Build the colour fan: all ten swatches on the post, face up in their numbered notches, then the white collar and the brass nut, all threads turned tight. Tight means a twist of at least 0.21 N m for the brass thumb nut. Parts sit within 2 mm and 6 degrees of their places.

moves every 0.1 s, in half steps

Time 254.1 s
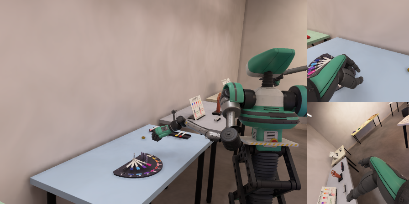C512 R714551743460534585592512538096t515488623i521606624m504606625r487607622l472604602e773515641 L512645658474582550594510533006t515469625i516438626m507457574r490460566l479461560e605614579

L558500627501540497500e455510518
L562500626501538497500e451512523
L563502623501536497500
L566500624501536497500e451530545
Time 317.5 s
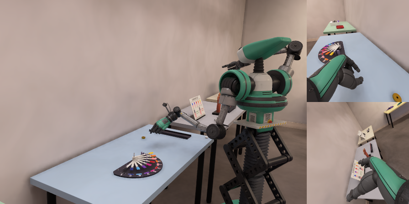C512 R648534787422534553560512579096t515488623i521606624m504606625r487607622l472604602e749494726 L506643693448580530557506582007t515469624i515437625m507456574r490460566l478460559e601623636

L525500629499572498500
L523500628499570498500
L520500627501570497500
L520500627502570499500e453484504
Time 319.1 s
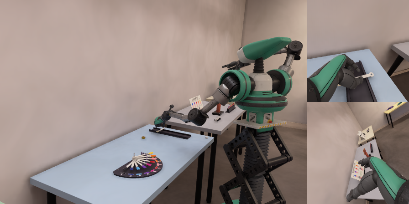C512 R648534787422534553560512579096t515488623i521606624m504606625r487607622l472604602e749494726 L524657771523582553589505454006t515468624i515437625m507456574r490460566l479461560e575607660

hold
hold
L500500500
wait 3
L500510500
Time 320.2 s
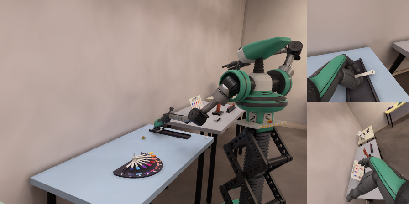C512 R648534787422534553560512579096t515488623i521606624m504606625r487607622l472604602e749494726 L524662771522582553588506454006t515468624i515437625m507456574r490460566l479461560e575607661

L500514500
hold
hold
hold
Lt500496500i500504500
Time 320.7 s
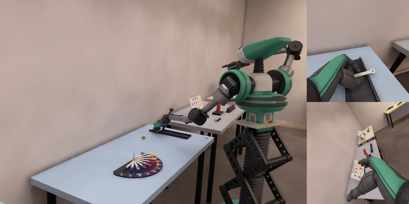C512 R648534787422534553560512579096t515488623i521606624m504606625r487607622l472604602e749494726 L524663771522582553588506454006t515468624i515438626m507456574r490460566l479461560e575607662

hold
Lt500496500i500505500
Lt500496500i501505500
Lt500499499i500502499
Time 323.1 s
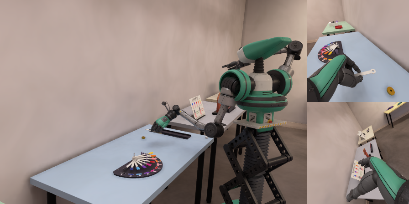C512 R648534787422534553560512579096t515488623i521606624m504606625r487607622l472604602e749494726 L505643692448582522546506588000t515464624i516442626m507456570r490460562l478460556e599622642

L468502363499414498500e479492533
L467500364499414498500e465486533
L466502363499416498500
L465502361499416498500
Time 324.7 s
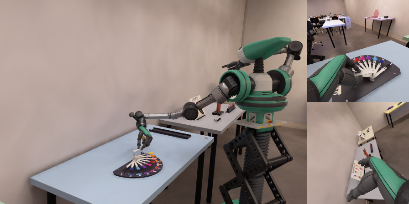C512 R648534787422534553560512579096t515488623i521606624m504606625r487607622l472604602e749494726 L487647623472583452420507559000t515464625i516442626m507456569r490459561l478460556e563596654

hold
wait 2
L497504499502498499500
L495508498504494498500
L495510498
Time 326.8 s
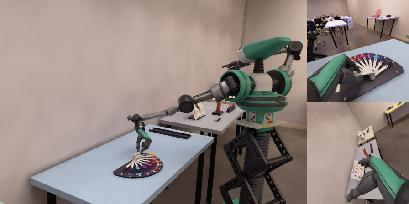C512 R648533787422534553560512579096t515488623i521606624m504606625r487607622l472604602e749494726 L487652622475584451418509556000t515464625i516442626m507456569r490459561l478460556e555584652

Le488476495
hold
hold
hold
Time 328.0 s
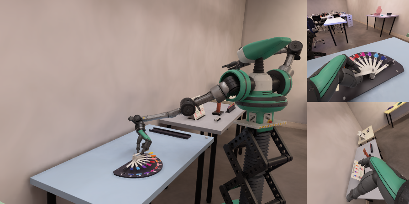C512 R648534787422534553560512579096t515488623i521606624m504606625r487607622l472604602e749494726 L487654622473584453418505557002t515466625i516441626m507456569r490459561l478460556e557589652

Lt500502500i500497500
Lt500504500i500496500
Lt500503500m500500502r500500502l500500501
Ll500501502
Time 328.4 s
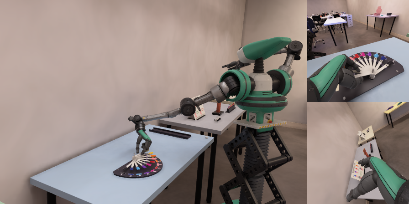C512 R648534787422534553560512579096t515488623i521606624m504606625r487607622l472604602e749494726 L487654622473584453418505557008t515469625i516437626m507456570r490459562l478460557e557589652

Lm500500502r500500502l501501503
Li499501499m500500502r500500502
Lm500500502r500500502
Ll500500501
Lt500499500m499500502r500501501
Lr500501501
L500498500500502500500m500500501
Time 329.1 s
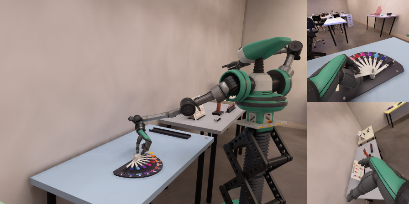C512 R648534787422534553560512579096t515488623i521606624m504606625r487607622l472604602e749494726 L487654622473584453418505557007t515469625i515438625m506456574r490460566l479461560e557589652

L499490503
L501482506500506500500
L505470518500518500500e554564526
L512466528500530500500e574580530
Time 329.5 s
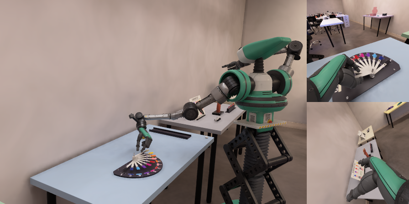C512 R648534787423534553560512579096t515488623i521606624m504606625r487607622l472604602e749494726 L487650625469584456423505564007t515469625i515438625m507456574r490460566l479461560e563597655

L517462538498540501500t500503500i500497500
L522466552499556503500t500508500i500493500
L530476568500570500500i500493500
L537484582500584500500
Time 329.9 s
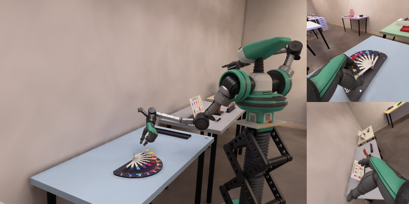C512 R648534787423534553560512579096t515488623i521606624m504606625r487607622l472604602e749494726 L492644637453584473455504589017t515476625i515431625m506456574r490460566l479461560e582613658

L547490595500598500500e632568455
L555496602501606502500e617554395
L558498605501606502500e582528339
L564502604500604500500e547498323
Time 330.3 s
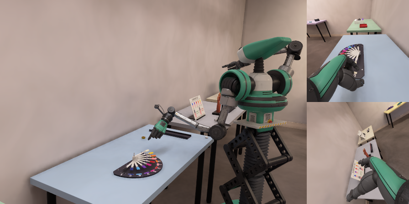C512 R648534787422534553560512579096t515488623i521606624m504606625r487607622l472604602e749494726 L503642658446584510524504597018t515476625i515430625m506456574r490460566l479461560e605624639

L569506604501602497500e538482350
L574506601502598495500e536476387
L576502600503594496500e530472408
L581502598501590497500e516468418
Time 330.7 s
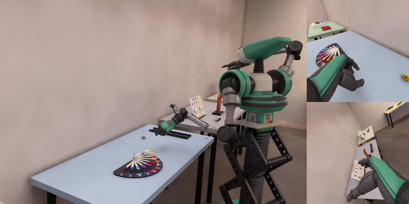C512 R648534787422534553560512579096t515488623i521606624m504606625r487607622l472604602e749494726 L519643679465584541579503561018t515476625i515430625m506456574r490460566l479461560e612620614

L584502594502586499500e497464425
L587502590501582497500e482462435
L592502588501578497500e470462446
L597500588501574497500e458464458
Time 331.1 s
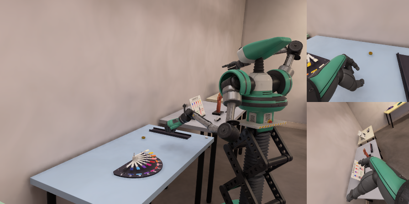C512 R648533787422534553560512579096t515488623i521606624m504606625r487607622l472604602e749494726 L538643698493585552599502510018t515476625i515430625m506456574r490460566l479461560e609613601

L603502587501572497500e451468469
L608502584501568497500e444472484
L613504581501562497500e443480498
L616508578501558497500
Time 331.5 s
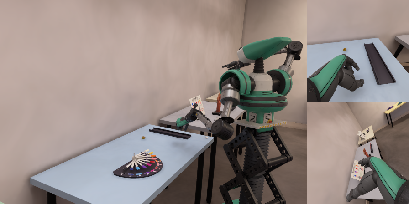C512 R648534787422534553560512579096t515488623i521606624m504606625r487607622l472604602e749494726 L562643715517585550594501465018t515476625i515430625m506456574r490460566l479461560e599608598

L621516575499556498500
L628528574499552498500
L633542571499548498500
L632550565499542498500
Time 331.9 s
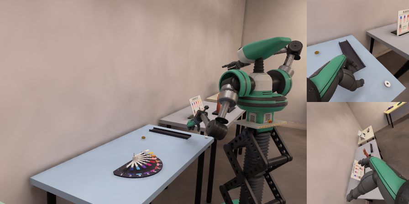C512 R648534787423534553560512579096t515488623i521606624m504606625r487607622l472604602e749494726 L589649729534585540576501434018t515476625i515430625m506456574r490460566l479461560e594611606

L628554558499536498500
L612552548499530498500
L586546537500522500500
L554536522500512500500e508514525
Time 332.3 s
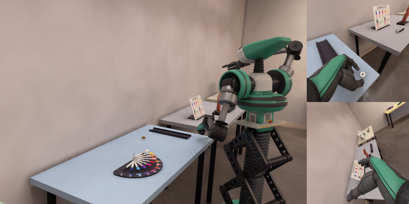C512 R648534787423534553560512579096t515488623i521606624m504606625r487607622l472604602e749494726 L610658738541585533562500421018t515476625i515430625m506456574r490460566l479461560e598617616

L525524510e502506513
L507514501500502500500e497500504
hold
hold
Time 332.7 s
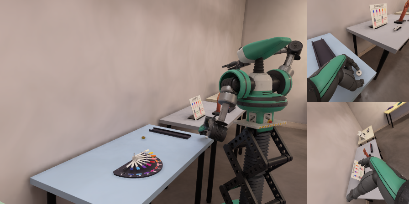C512 R648534787422534553560512579096t515488623i521606624m504606625r487607622l472604602e749494726 L612661738542585532561500421018t515476625i515430625m506456574r490460566l479461560e598618617

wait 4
L500500500
hold
hold
L499500503
L496502506
L496504509499498498500
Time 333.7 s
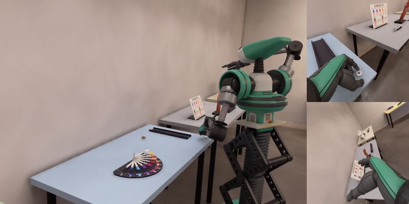C512 R648534787422534553560512579096t515488623i521606624m504606625r487607622l472604602e749494726 L612661739542585532561500421018t515476625i515430625m506456574r490460566l479461560e598618618

L494506510
L494506510
L493504508502500499500
L495506507
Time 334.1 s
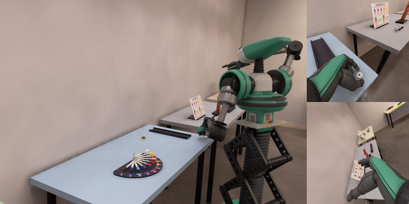C512 R648534787422534553560512579096t515488623i521606624m504606625r487607622l472604602e749494726 L611662741542585533561500421018t515476625i515430625m506456574r490460566l479461560e598619620

L497508504
L501510502
L500510500
L498510501
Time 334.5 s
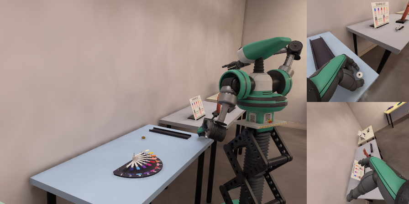C512 R648534787422534553560512579096t515488623i521606624m504606625r487607622l472604602e749494726 L611664741542584533561500421018t515476625i515430625m506456574r490460566l479461560e598619620

L498510501
L499510503
L500500500
hold
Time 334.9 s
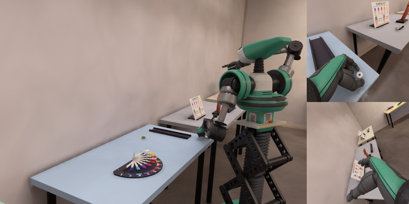C512 R648534787422534553560512579096t515488623i521606624m504606625r487607622l472604602e749494726 L610665741542584533561500421019t515477625i515430625m506456574r490460566l479461560e598619621

hold
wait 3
Lt500496499
L500502500t500493499i500504500
Lt500494500
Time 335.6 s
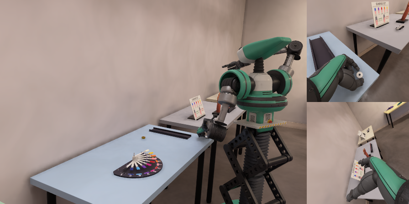C512 R648534787422534553560512579096t515488623i521606624m504606625r487607622l472604602e749494726 L610665742542584533561500421013t515472624i515432625m506456574r490460566l479461560e598619620

Li500504500
L501500497t500497500i500504500
Lt500496500i500504500
L500500500t499496500i500504500
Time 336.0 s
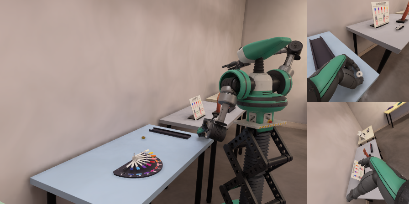C512 R648534787422534553560512579096t515488623i521606624m504606625r487607622l472604602e749494726 L610665741542584533561500421008t516469625i516435626m507456574r490460566l479461560e598619620

Lt500499499i500502499
Lt500495498i500506498m500500498r500499498l500500498
Lt500496499i500504499m500500497r500500497
L500498500m500500497r500500497l501500497
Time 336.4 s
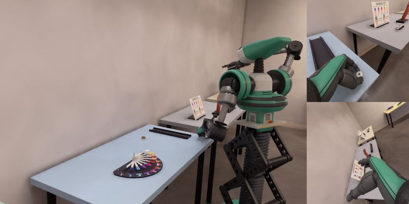C512 R648534787422534553560512579096t515488623i521606624m504606625r487607622l472604602e749494726 L610665741542584533561500421008t515469624i515436625m507456572r490460564l479461558e598619620

L497490499m500500497r500500497
L493478495500498500500m500500497l500499498
L476454483500496500500r500499498
L456434466500494500500
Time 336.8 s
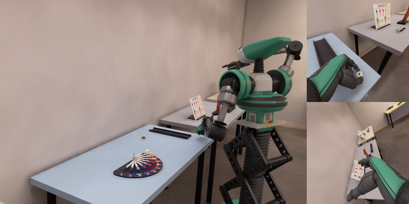C512 R648534787422534553560512579096t515488623i521606624m504606625r487607622l472604602e749494726 L607659739541585534563500422008t515469624i515436625m507456569r490459561l479460556e597618618

L429420444500490500500
L409418428500486500500
L394428415500482500500
L388444409500480500500
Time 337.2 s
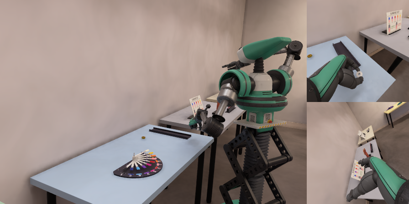C512 R648534787422534553560512579096t515488623i521606624m504606625r487607622l472604602e749494726 L588644724537585538571500430008t515469624i515436625m507456569r490459561l478460555e588607604

L389466406500478500500
L390484404500476500500
L390494404500474500500
L389498402500470500500
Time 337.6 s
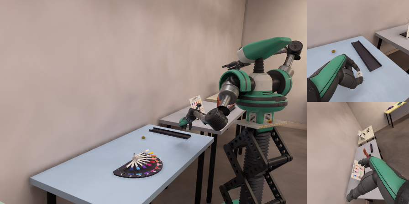C512 R648534787422534553560512579096t515488623i521606624m504606625r487607622l472604602e749494726 L565641705531585544582500443008t515469624i515436625m507456569r490459561l478460555e587591588

L390500399500468500500e542454450
L392502398501466502500e552472460
L393500395499464503500e571508477
L394500395499462503500e580534493
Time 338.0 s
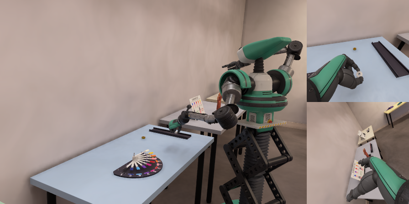C512 R648534787422534553560512579096t515488623i521606624m504606625r487607622l472604602e749494726 L543641685519585550593500463008t515469624i515436625m507456569r490459561l478460555e598585580

L401500394500462500500e571538502
L403502394500460500500e547524503
L403502394500458500500e529516503
L406500395499456503500e519514506
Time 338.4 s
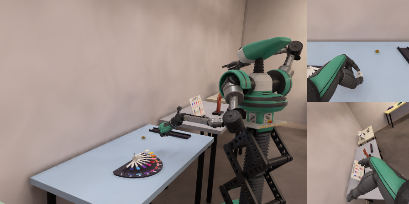C512 R648534787422534553560512579096t515488623i521606624m504606625r487607622l472604602e749494726 L522641664505584553600500490008t515469624i515436625m507456569r490459561l478460555e608590580

L408500394498454501500
L410498394498452501500
L411500393500450500500
L414500393499448503500
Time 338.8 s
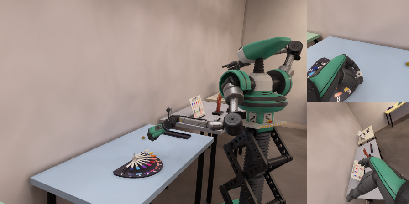C512 R648534787422534553560512579096t515488623i521606624m504606625r487607622l472604602e749494726 L504641642488585552597500523008t515469624i515436625m507456569r490459561l478460555e609595583

L414500393499446503500e482530527
L417502394498446501500
L424506400498448501500
L433512409498450501500
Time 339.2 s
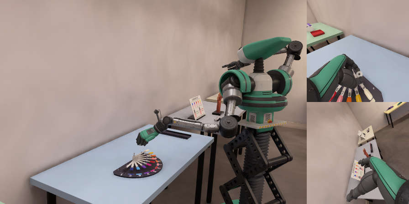C512 R648534787422534553560512579096t515488623i521606624m504606625r487607622l472604602e749494726 L487642621470585544583500556008t515469624i515436625m507456569r490459561l478460555e604601588

L447516428498458501500
L462516448498470501500
L478514471498482501500
L490508489
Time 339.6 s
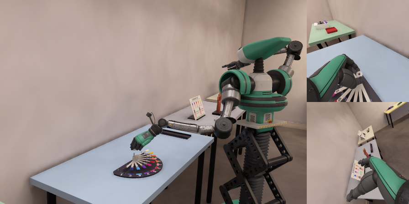C512 R648534787422534553560512579096t515488623i521606624m504606625r487607622l472604602e749494726 L479645612462585537571501571008t515469624i515436625m507456569r490459561l478460555e599604594

L497504499
hold
hold
L500500500
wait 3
L502502499
